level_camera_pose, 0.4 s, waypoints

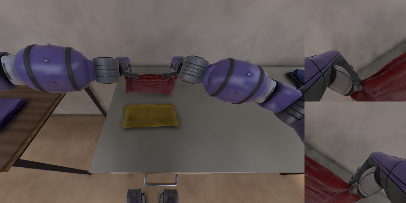R 106 321 435, 0 92 39, 0 -39 92, 0, tips 15 39 125, 22 51 126, 3 49 125, -12 47 122. L -121 321 433, 0 92 38, 0 38 -92, 0, tips 17 -40 125, 22 -54 126, 7 -49 125, -13 -47 121. Base. Head 0 52. Camera 1264, 0 78 62, 100 0 0
R527580359500592539500461592000t500500500i500500500m500500500r500500500 L470580358500592538500538408000t500500500i500500500m500500500r500500500 B500500500 E500500

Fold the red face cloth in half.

R526581352499590543499457590000t506541476i495473485m502489494 L470581351500590543502543410000t504459476i497526486m498511493 E501500
